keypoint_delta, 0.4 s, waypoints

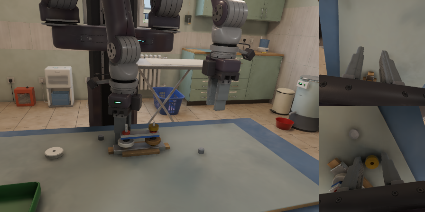R -83 283 542, -1 100 1, 13 -1 99, 37. L 164 187 563, 0 100 0, 25 0 -97, 33. Base. Camera 308, 2 34 94, 100 -6 0

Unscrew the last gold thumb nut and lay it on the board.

R503476499487499503515500495 L500500500 B500500500
